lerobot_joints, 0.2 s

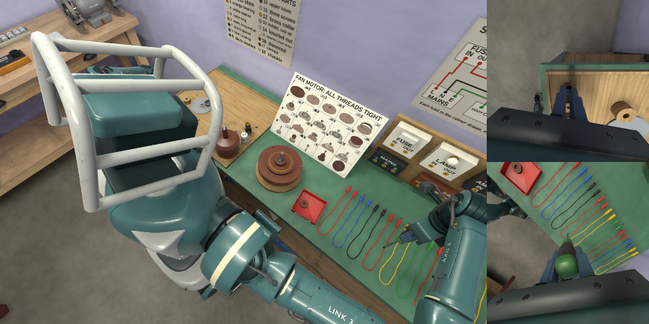R joints 117 83 -110 92 -86 97 -54, 401 -508 272, 0 0 -100, 89 -46 0, 29. L joints 83 79 -121 59 -69 57 51, 344 662 40, 0 0 -100, 98 -22 0, 8. Torso joints 448. Base. Camera -10 -288 928, 36 37 -85, 67 -74 -3
{"right_j1.pos": 117.2, "right_j2.pos": 82.8, "right_j3.pos": -110.1, "right_j4.pos": 92.0, "right_j5.pos": -86.4, "right_j6.pos": 96.9, "right_j7.pos": -54.0, "right_grip.pos": 26, "left_j1.pos": 82.8, "left_j2.pos": 79.3, "left_j3.pos": -121.1, "left_j4.pos": 58.5, "left_j5.pos": -68.9, "left_j6.pos": 57.4, "left_j7.pos": 50.8, "left_grip.pos": 7, "t1.pos": 448.2, "forward.pos": 0.0, "left.pos": 0.0, "turn_left.pos": 0.0}

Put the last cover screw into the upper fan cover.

{"right_j1.pos": 117.2, "right_j2.pos": 82.8, "right_j3.pos": -110.1, "right_j4.pos": 92.0, "right_j5.pos": -86.4, "right_j6.pos": 96.9, "right_j7.pos": -54.0, "right_grip.pos": 0, "left_j1.pos": 83.3, "left_j2.pos": 79.6, "left_j3.pos": -120.9, "left_j4.pos": 58.9, "left_j5.pos": -69.4, "left_j6.pos": 57.8, "left_j7.pos": 51.0, "left_grip.pos": 6, "t1.pos": 448.2, "forward.pos": 0.0, "left.pos": 0.0, "turn_left.pos": 0.0}
